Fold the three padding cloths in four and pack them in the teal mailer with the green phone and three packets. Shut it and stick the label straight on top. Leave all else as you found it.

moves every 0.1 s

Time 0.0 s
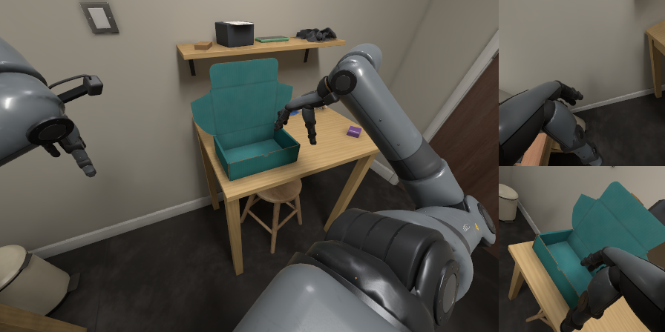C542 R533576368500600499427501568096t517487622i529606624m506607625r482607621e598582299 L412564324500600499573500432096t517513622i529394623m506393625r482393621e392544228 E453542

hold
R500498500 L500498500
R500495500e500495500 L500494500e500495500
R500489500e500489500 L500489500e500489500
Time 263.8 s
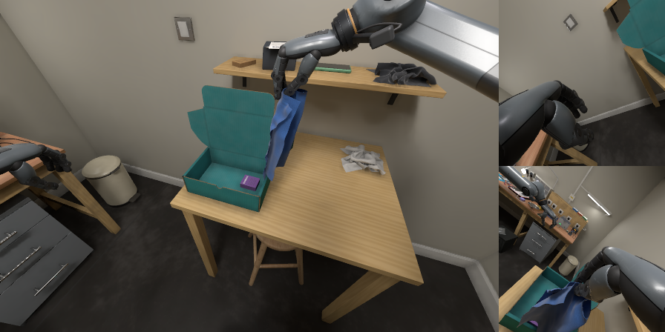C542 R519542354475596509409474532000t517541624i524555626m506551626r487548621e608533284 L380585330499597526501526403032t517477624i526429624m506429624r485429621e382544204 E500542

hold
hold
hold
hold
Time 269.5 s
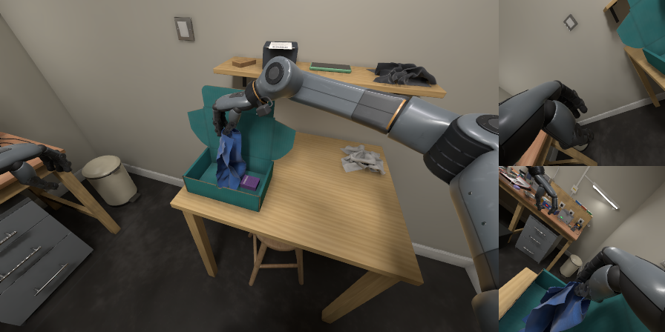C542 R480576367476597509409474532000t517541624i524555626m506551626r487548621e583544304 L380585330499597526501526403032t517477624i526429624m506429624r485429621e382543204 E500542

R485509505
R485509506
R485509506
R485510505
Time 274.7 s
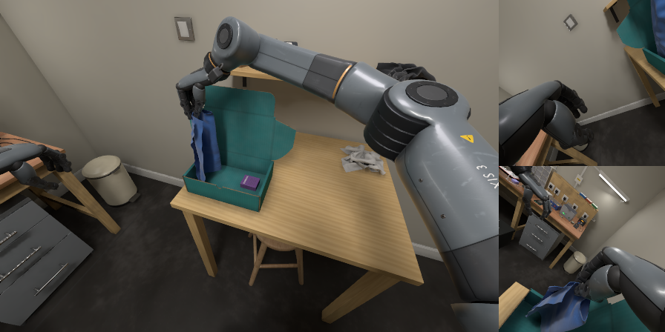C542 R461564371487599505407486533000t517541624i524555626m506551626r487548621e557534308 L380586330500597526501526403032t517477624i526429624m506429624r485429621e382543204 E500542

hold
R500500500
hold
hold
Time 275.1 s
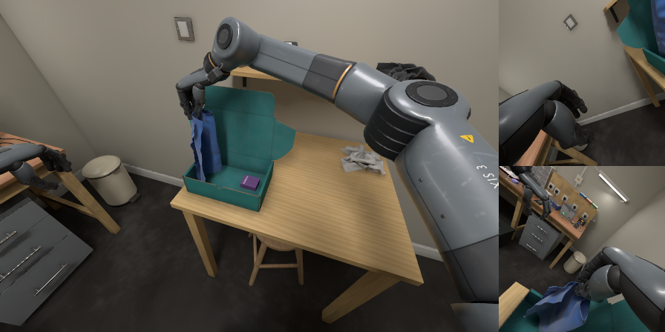C542 R461564371487599505407486533000t517541624i524555626m506551626r487548621e557534308 L380585330500597526501526403032t517477624i526429624m506429624r485429621e382543204 E500542

hold
hold
hold
hold
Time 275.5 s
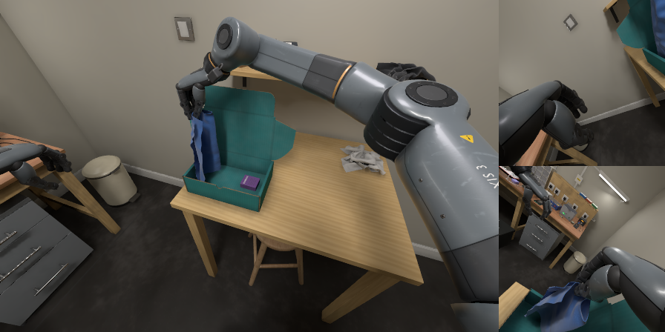C542 R461564371487599505407486533000t517541624i524555626m506551626r487548621e557534308 L380585330499597526501526403032t517477624i526429624m506429624r485429621e382543204 E500542

hold
hold
hold
hold
hold
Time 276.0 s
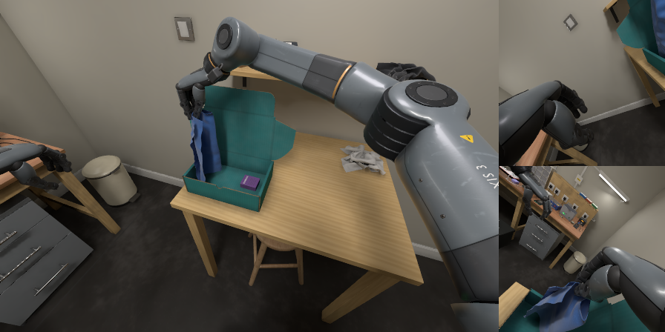C542 R461564371487599505407486533000t517541624i524555626m506551626r487548621e557534308 L380585330500597526501526403032t517477624i526429624m506429624r485429621e382543204 E500542

hold
hold
hold
R497503501
R494506503
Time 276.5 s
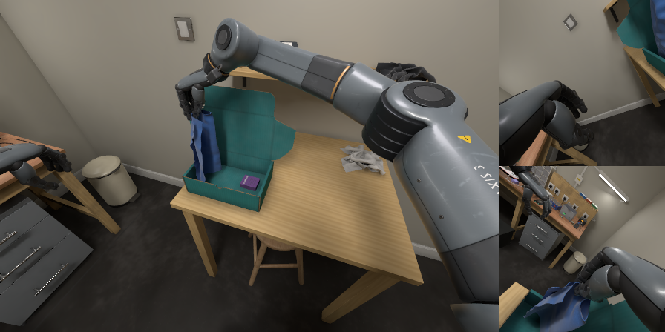C542 R460565371487599505407486533000t517541624i524555626m506551626r487548621e556535308 L380585330499597526501526403032t517477624i526429624m506429624r485429621e382543204 E500542

R494508503
R497509503
R503511501
R508512499
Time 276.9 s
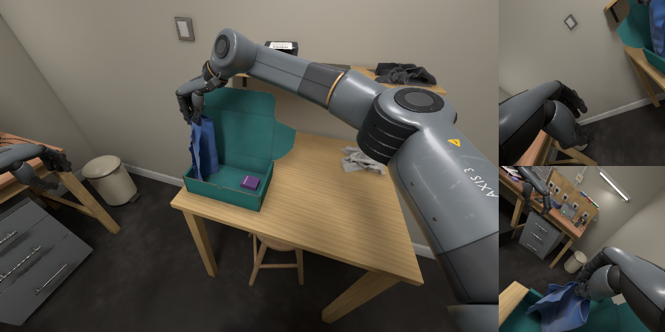C542 R459568372487599505407486533000t517541624i524555626m506551626r487548621e555537309 L380586330500597526501526403032t517477624i526429624m506429624r485429621e382543204 E500542

R512511497
R514508496
R516506495
R518506494
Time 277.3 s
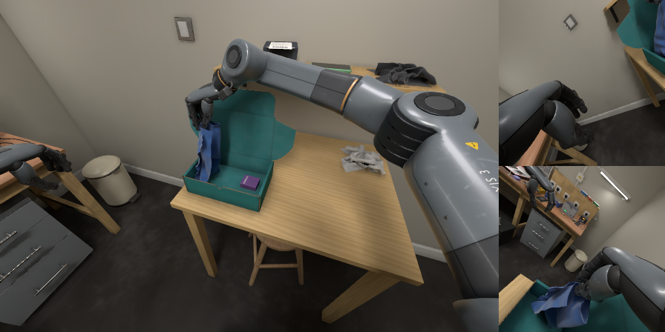C542 R466573370487599505407486533000t517541624i524555626m506551626r487548621e562538309 L380586330500597526501526403032t517477624i526429624m506429624r485429621e382543204 E500542

R520506493
R520506493
R519508494
R518509494
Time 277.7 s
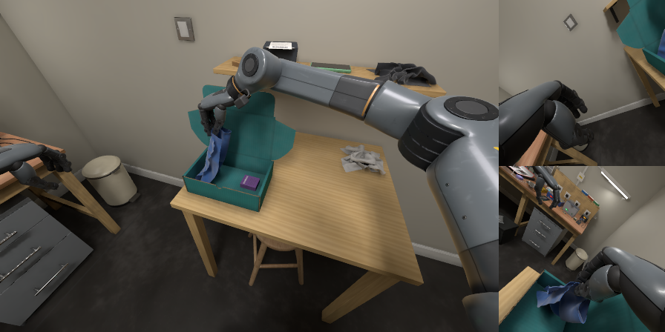C542 R473576368486599505407486533000t517541624i524555626m506551626r487548621e572539307 L380585330500597526501526403032t517477624i526429624m506429624r485429621e382543204 E500542

R518510494
R518511494
R518511494
R518512494
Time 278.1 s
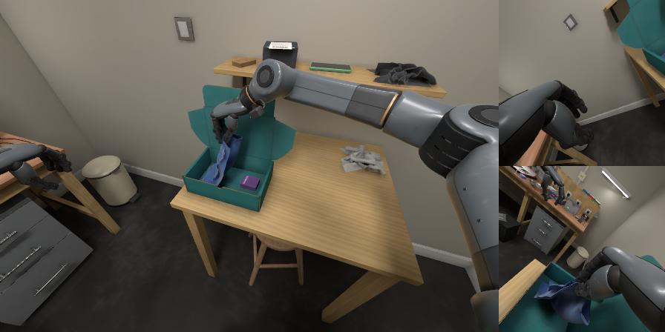C542 R482581365486599505407486533000t517541624i524555626m506551626r487548621e580541305 L380585330500597526501526403032t517477624i526429624m506429624r485429621e382543204 E500542

R517511494
R516512494
R515511495
R515512495
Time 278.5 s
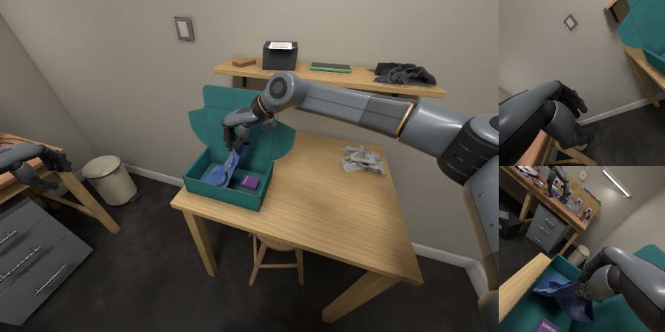C542 R489586362486599505407486533000t517541624i524555626m506551626r487548621e587543302 L380585330500597526501526403032t517477624i526429624m506429624r485429621e382543204 E500542

R514511495
R513511495
R512511496
R511511496
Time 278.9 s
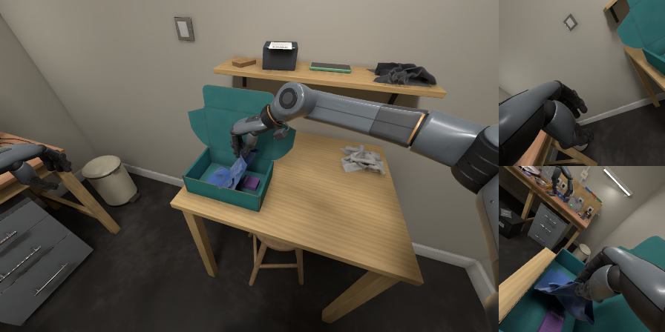C542 R495591360487599505407486533000t517541624i524555626m506551626r487548621e593545299 L380585330500597526501526403032t517477624i526429624m506429624r485429621e382543204 E500542

R510509497
R509508497
R507507497
R506506498
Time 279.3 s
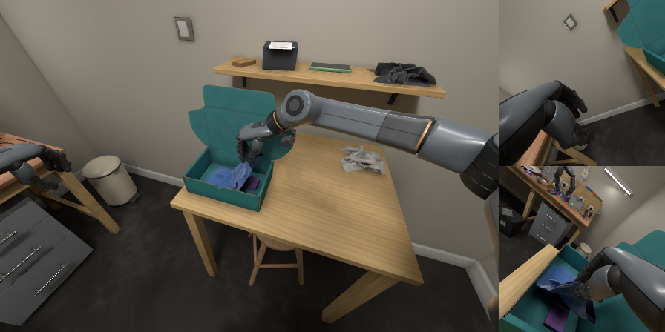C542 R498594359487599505407486533000t517541624i524555626m506551626r487548621e596547297 L380585330500597526501526403032t517477624i526429624m506429624r485429621e382543204 E500542

hold
R501501499
hold
R500500500
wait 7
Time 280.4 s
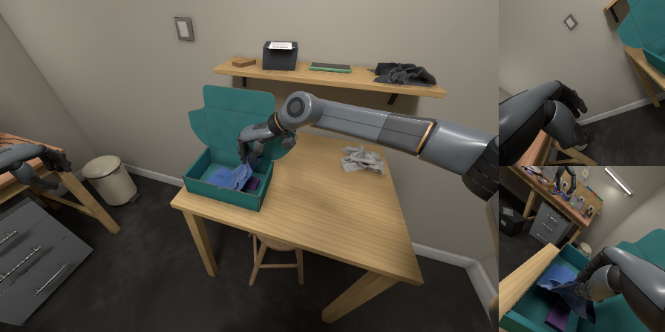C542 R499595359487599504407486533000t517541624i524555626m506551626r487548621e596547297 L380585330500597526501526403032t517477624i526429624m506429624r485429621e382543204 E500542

L518497508496507501500t500496499i500501500m500502500r500503500
L536494515493513502500t500493499i500504500m500505500r500506500
R501500501 L544493520491516503500
L544493520491516503500t500496500i500504500m500505500r501506500
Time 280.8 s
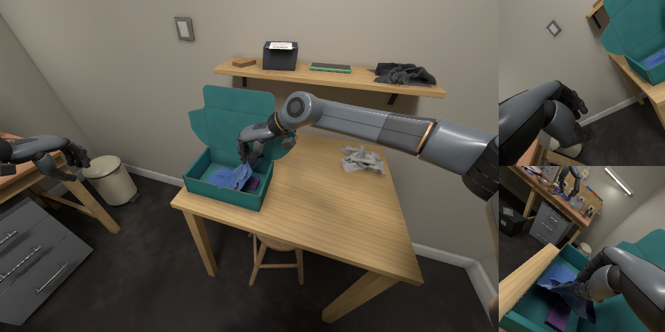C542 R499595359487599505407486533000t517541624i524555626m506551626r487548621e597547297 L392584335500599517485517403023t517472623i525432624m506433625r486434621e378539214 E500542

R501500500 L544492519491516503500t500498500i500504500m500505500r501506500
L543492517491516502500t500498500i500504500m500505500r501506500
R499500499 L542492517491516502500t500497500i500504500m500505500r501506500
L543493518492515503500t500497500i500504500m500505500r501506500
